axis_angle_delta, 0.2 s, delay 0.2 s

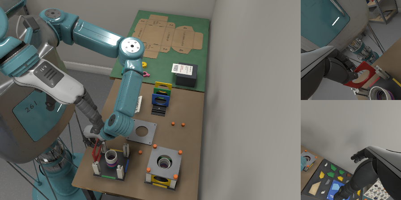R 413 -138 592, 0 0 -100, 100 0 0, 96, tips 15 -12 123, 21 106 124, 4 106 125. L 307 11 169, -6 -4 -100, 99 14 -6, 0, tips 16 -39 124, 22 -54 125, 4 -53 126. Base. Camera 663 -356 997, -23 61 -76, 92 39 3

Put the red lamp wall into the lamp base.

right position: 0.0 0.0 0.0
left position: 0.0 0.0 -3.7; rotation: 0.32 -0.95 -0.02 0.5; thumb: 0.1 -1.2 -0.4; index: -0.1 0.6 -0.2; middle: 0.0 0.5 -0.3
